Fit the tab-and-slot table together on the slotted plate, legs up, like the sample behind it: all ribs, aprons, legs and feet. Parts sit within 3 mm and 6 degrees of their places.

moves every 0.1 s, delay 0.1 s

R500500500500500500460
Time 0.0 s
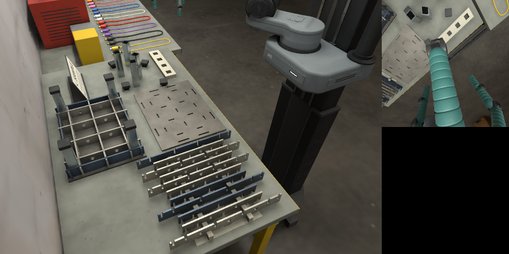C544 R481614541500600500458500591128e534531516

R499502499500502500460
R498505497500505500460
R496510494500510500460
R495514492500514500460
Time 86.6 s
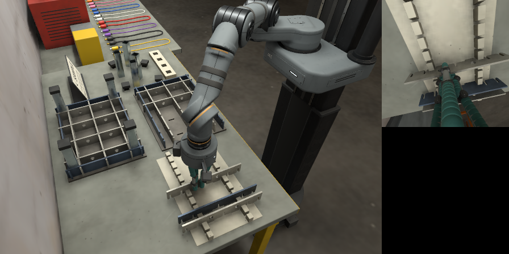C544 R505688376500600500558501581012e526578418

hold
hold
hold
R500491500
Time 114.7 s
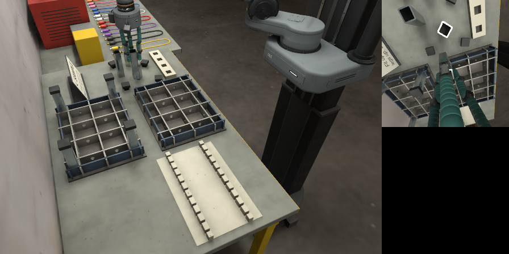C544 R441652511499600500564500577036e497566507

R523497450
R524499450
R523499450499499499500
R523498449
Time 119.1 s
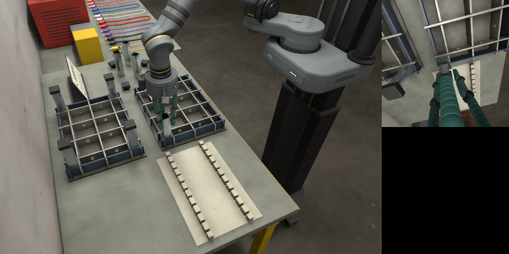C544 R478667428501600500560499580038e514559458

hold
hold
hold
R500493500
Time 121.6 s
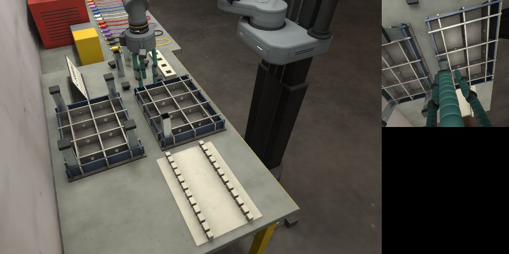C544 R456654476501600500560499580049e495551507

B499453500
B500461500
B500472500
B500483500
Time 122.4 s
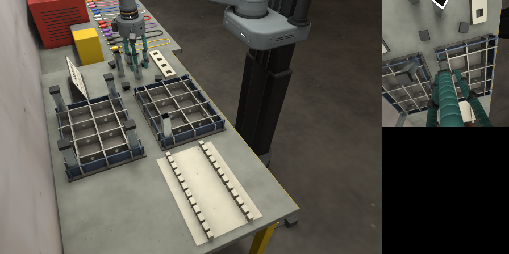C544 R446654499501600500560499580049e485551531

hold
hold
hold
hold
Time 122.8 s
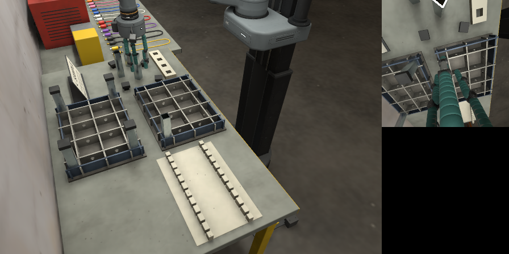C544 R446654499501600500560499580049e485551531

R499495506500497500500
R497490513500493500500
R495490522500488500500
R493493528500484500500
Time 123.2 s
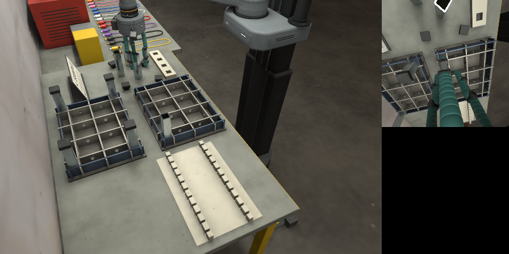C544 R445652501501600501555499583049e485550533

R492496532500482500500
R492498532500481500500
R493500532500481500500
R492500532500481500500
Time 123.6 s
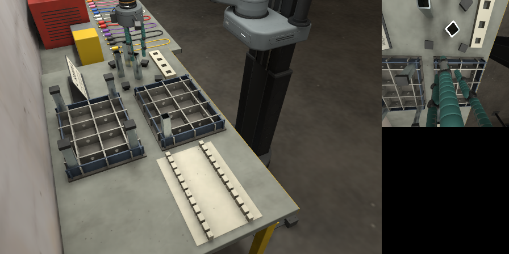C544 R442650515501600501531499595049e485547542

R492501532500481500500
R492503532500482500500
R493507530500483500500
R494510526500485500500
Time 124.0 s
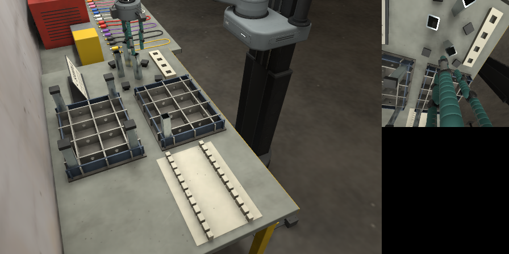C544 R439650529500600500502500600049e484546550

R496513517500491500500
R498513508500496500500
R500509502500498500500
hold
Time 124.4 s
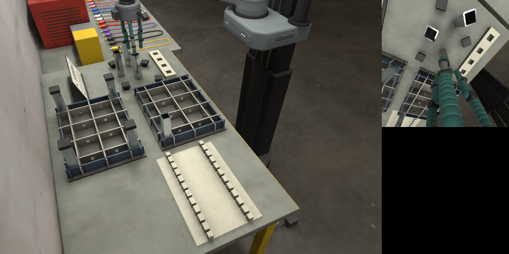C544 R437656537500600500487500599049e482549555

hold
hold
R500508500
R500517500500499500500
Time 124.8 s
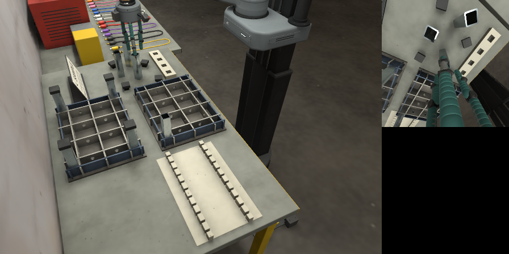C544 R437656537500600500486500599049e482549555

R500523500
R500525500500499501500
R500520500e497513500
R500512500500500500460
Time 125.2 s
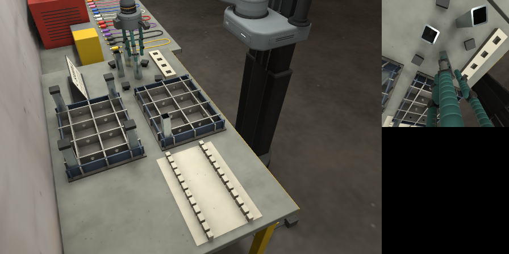C544 R437666537500600500485500599049e479554554

R500506501500500500460
R500502500500500500460
R500501500500500500460
R500500500500500500463
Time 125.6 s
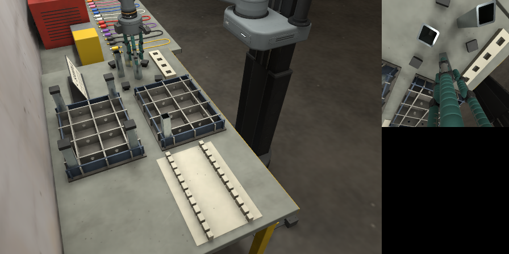C544 R437669537500600500485500599037e478557554

hold
hold
hold
hold
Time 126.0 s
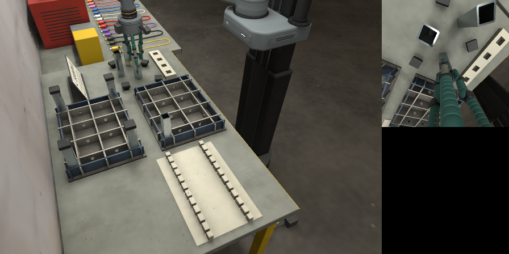C544 R437669537500600500485500599036e478557553

R500490500
R501478499
R507465493500502501500
R515458486500504500500
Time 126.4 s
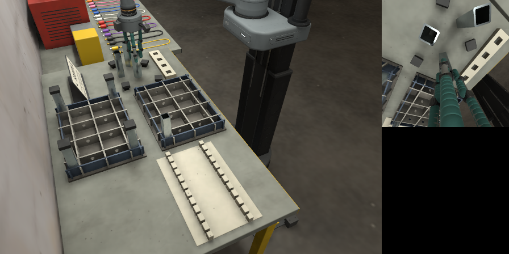C544 R437665537500600500485500599035e480554554

R525467475500506500500
R533481466501508500500
R537492463501509499500
R538497462500509499500
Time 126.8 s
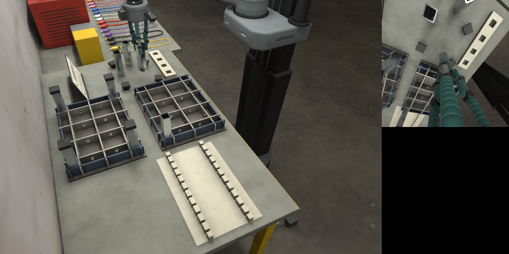C544 R447652527499600500494500600035e490543550

R538499463500509499500
R539499462500510499500
R539499462499510499500e518500482
R539499461499509500500
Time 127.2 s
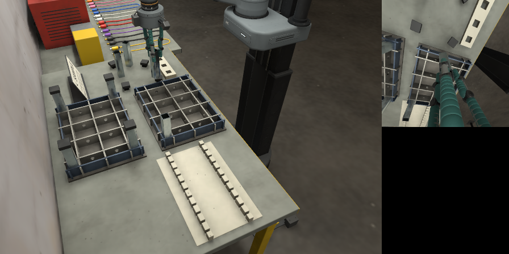C544 R464651510500600501509499600036e498540541

R539499463500509500500
R539499462500510499500
R538499461500510499500
R537499462500509500500
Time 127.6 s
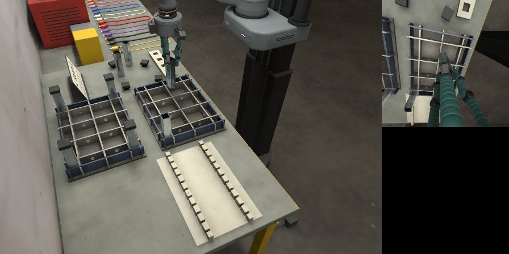C544 R481651493500600501524499597036e506540531

R538499463499509500500
R539499462499510500500
R539499462500510500500
R539499462500509499500
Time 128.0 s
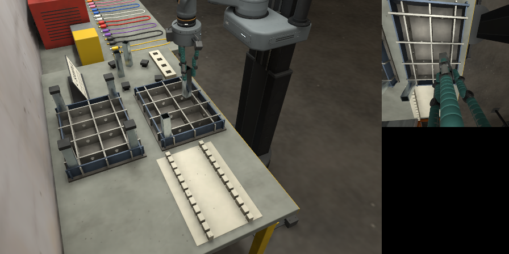C544 R498651476500600501538499593036e513541520

R537499462499509499500
R537500462499510500500
R535501466500509500500
R531503470500507500500
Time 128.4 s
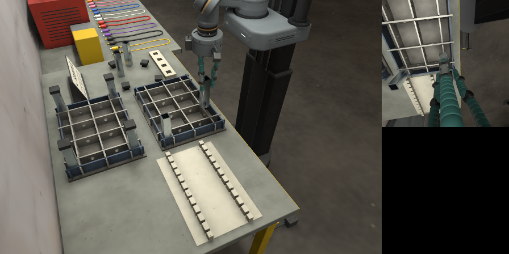C544 R515651459501600501551499586036e521545507

R519507480499505500500e510512486
R509509491
R502505499
hold
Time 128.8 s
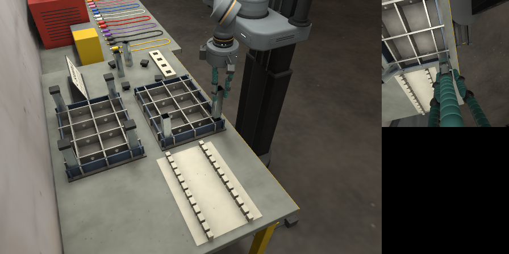C544 R525654449500600501558499582036e525550499

hold
R500499500
hold
R499502499
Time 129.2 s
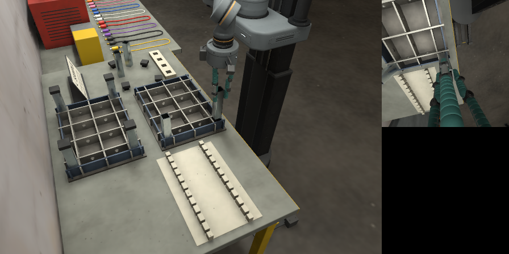C544 R525655449501600501557499582036e525550499

R499504498
R499504499
R500503500
R500503500
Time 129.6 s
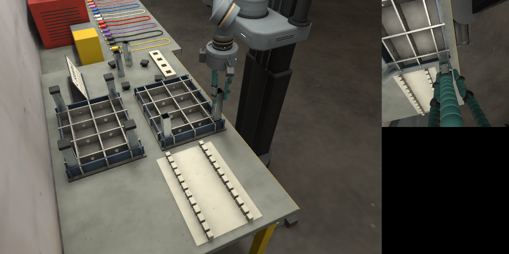C544 R524657449501600501558499582036e525551498

R500504500
R500504500
R500503501
hold
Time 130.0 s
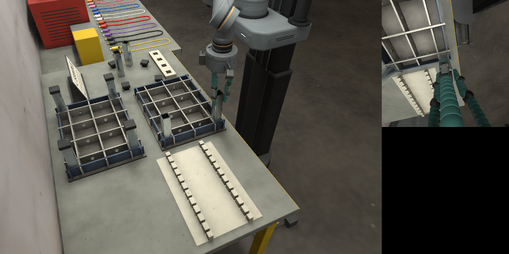C544 R524659449501600501557499582036e525552497

hold
R500499500
hold
R500500500
R500507500
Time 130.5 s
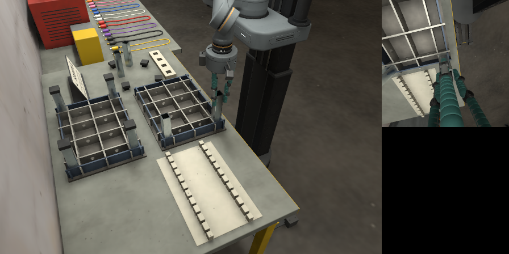C544 R524659449501600501557499582036e525552497

R501513500
R501515500
R500513500
R499509500
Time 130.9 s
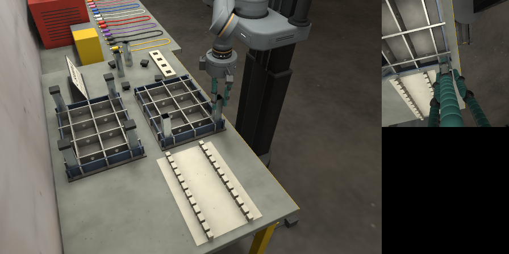C544 R524664449501600501557499582036e525555496

R500505500
R500502500
hold
R500500501
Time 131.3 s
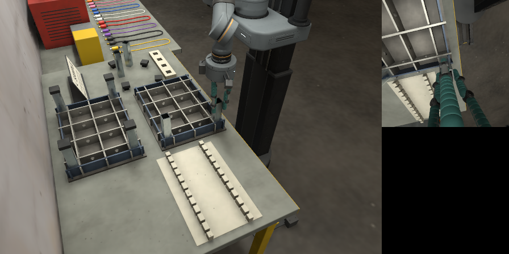C544 R524667449501600501557499582036e525557495

hold
R500501500500500500513
hold
hold
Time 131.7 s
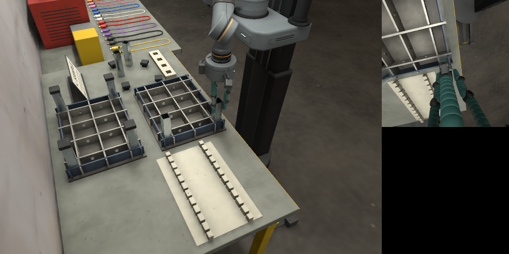C544 R524668449501600500557499582037e525557495

hold
hold
hold
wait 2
R500490500
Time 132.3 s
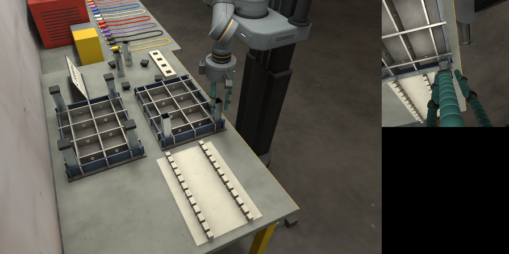C544 R524668449501600500558499582049e525557495

R499478501
R495467505
R488462511
R475471521
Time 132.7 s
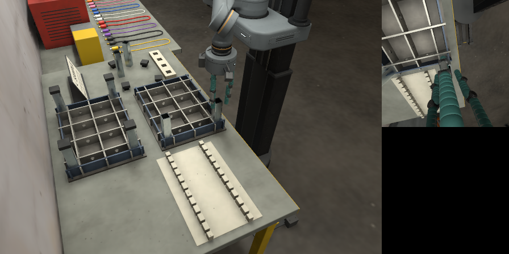C544 R523659449501600500557500582049e525552498

R464484530
R459494535501499500500
R459498535
R459500534
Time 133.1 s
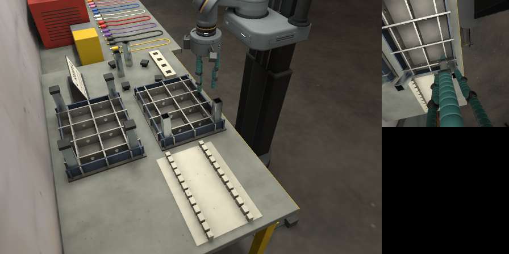C544 R510650461501600500557500582049e518544510

R460500533
R459500534
R459500534500499500500
R459500535e482500524
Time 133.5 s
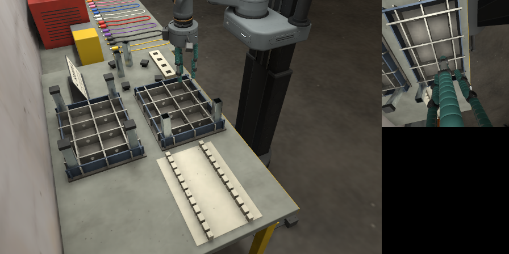C544 R492650477501600500557499582049e510542520

R459500534e482503522
R459500534e482503521
R459500534500499501500
R460500534
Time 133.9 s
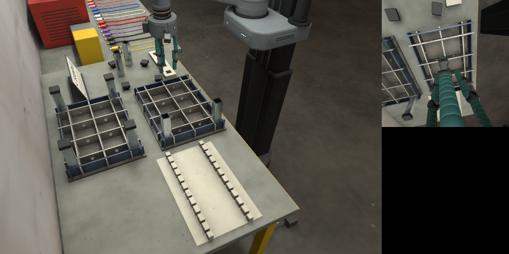C544 R473650492501600500556499583049e501542531

R459500534
R459500534
R459500533
R460501533
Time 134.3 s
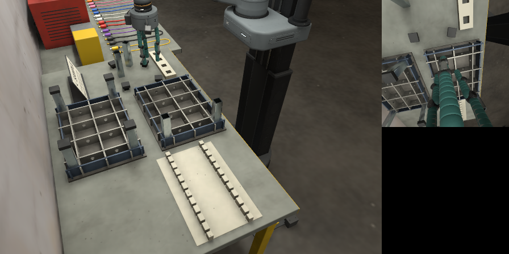C544 R455650507501600500555500584049e492544539

R459500534501499501500
R459500534
R459500533
R459501534500500501500
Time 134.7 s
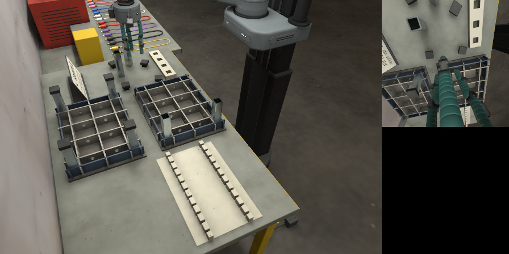C544 R437650523501600500554499584049e483548546

R460502533500499501500
R463506530
R469510525
R480513516
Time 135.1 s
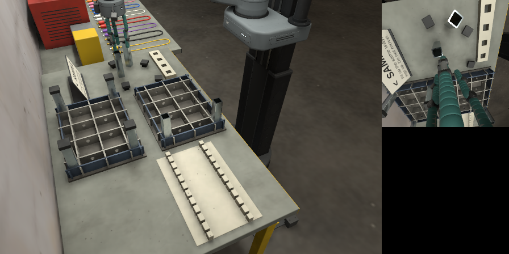C544 R420651537501600500553500584049e472556552

R491513506e495513504
R498508501
hold
hold
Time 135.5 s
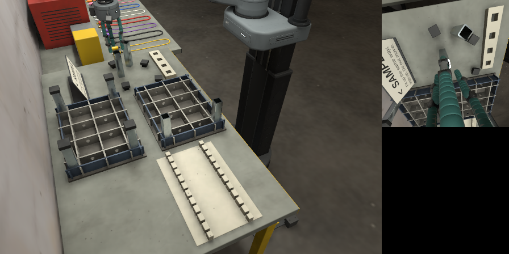C544 R414656542501600500554499584049e468562554

hold
R500508500
R501517500
R500524500
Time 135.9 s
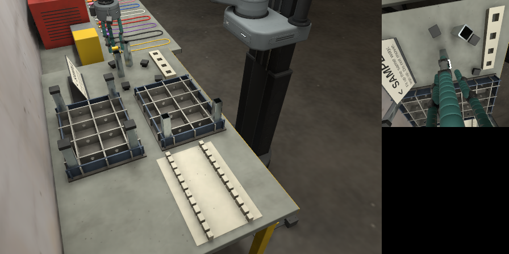C544 R414658542500600500553500585049e468562554

R500526500
R500520500
R500512500500500500460
R500506500499500500460
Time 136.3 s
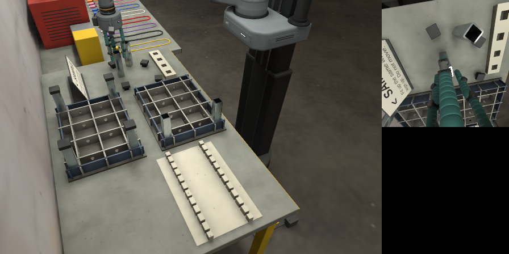C544 R414668542500600501554499584049e465567554

R500502500499500501460
R500501501500500501460
R500500500500500500463
hold
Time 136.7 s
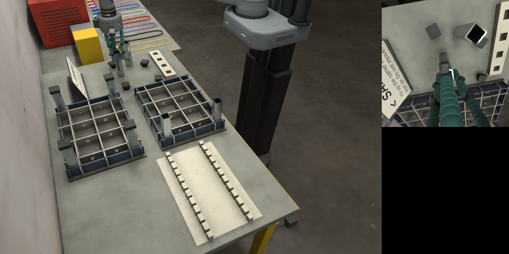C544 R415669542500600500554500584036e465568554

hold
hold
hold
R500491500
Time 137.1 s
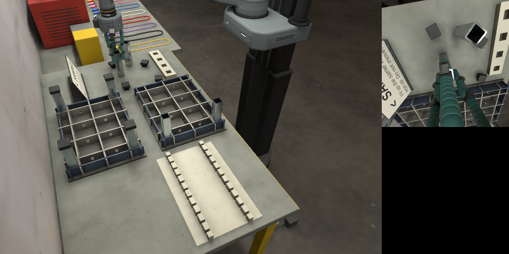C544 R414669542500600500554500584036e465568554

R500481499
R503468495
R509461489
R516466478
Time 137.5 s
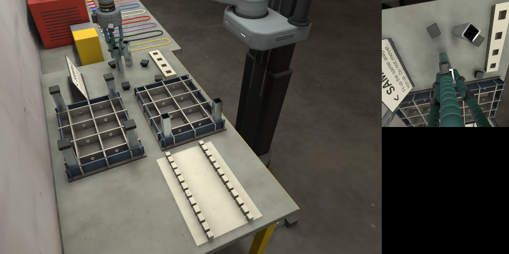C544 R415662541500600500554500584035e467563554

R523476468501501500500
R527488462501502500500
R528495460500502499500e516492481
R529498461
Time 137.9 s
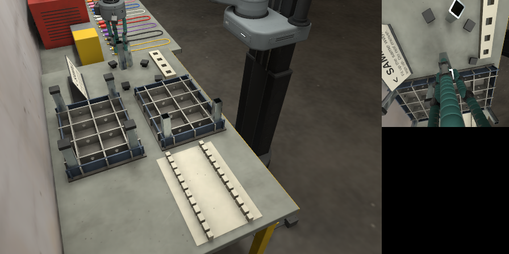C544 R424651528499600501555500584035e475554547

R529499461500501499500
R528499460500502500500
R528500460
R525502465499501500500
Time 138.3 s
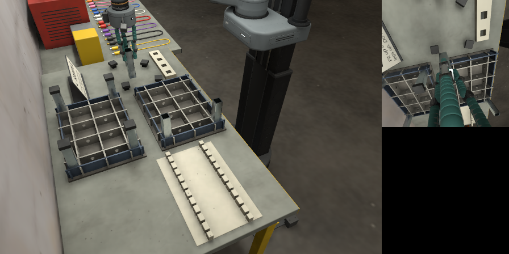C544 R436651510500600501557500582036e482551538

R521503472499501499500
R513506483
R505508493
R502505498
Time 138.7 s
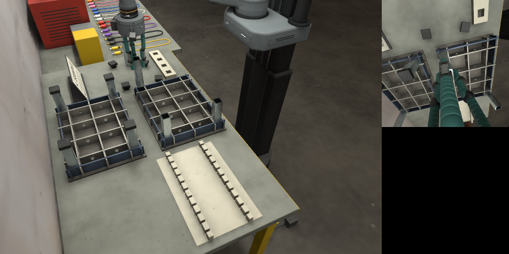C544 R445653498500600500558500581036e485551531

R501501500
hold
hold
R500502501
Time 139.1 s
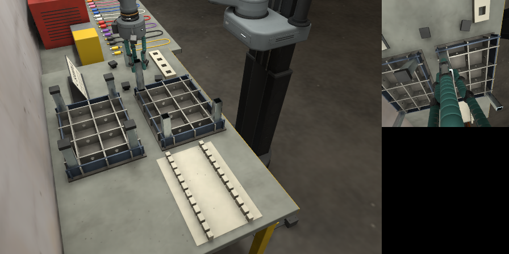C544 R446655497500600500558500581035e485552530

R500504502500499500500
R501504502
R500503501
R500503500
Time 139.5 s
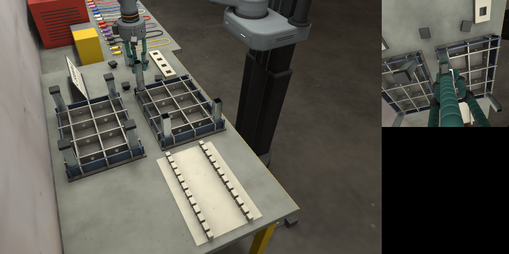C544 R446657498500600500557500582035e485552530

R500504500
R500504500
R500503500
hold
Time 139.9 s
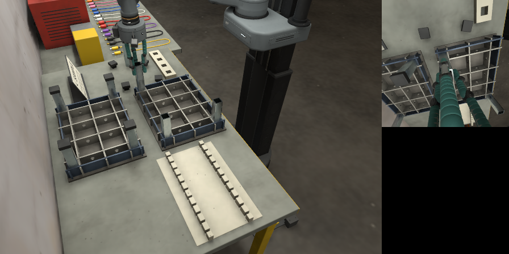C544 R446659498500600500557500582035e484553530

hold
hold
R501507501
R501514501
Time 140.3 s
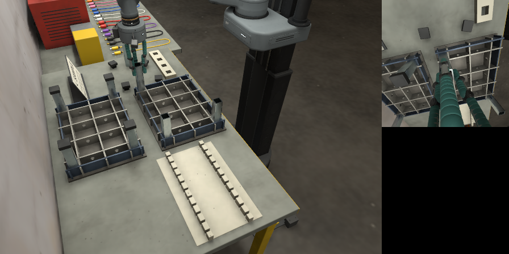C544 R446659498500600500557500582036e484554530

R500515500
R500513500
R500509500
R501506500
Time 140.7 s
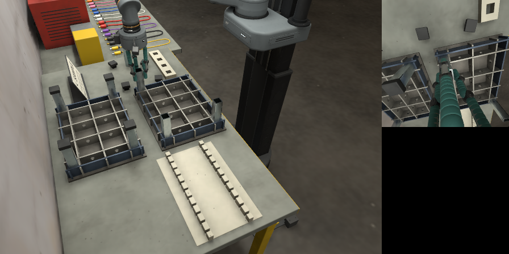C544 R446666498501600500557500582035e482557528

R500502500
hold
hold
R500501500500500500513
hold
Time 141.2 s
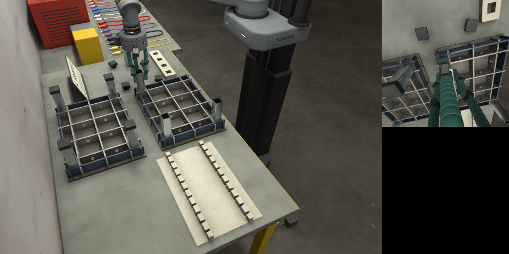C544 R446667498501600500557500582036e482558528

hold
hold
hold
hold
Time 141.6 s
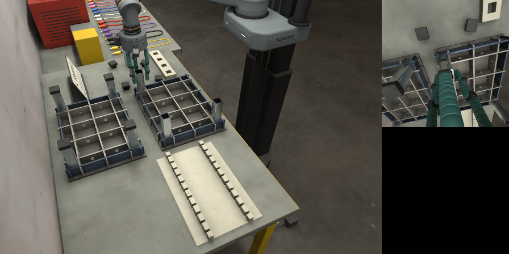C544 R446668498500600500557500582049e482558528

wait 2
R500490500
R499480502e505491507
R497472509500503500500e505488512
R494469519500506500500
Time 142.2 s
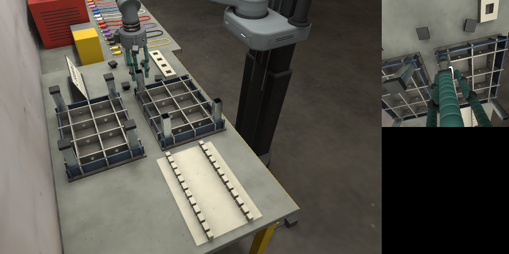C544 R446663498500600500557500582049e483556529

R488478532500510500500
R483491543501514500500
R481498548501516499500
R481500548500516499500
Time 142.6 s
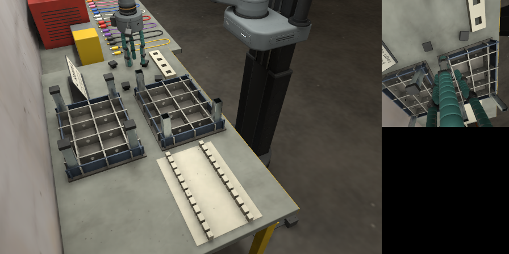C544 R441654511500600500569500572049e484550539

R481500547500515500500
R482500548500515500500
R481500548500516500500
R481500548501516500500
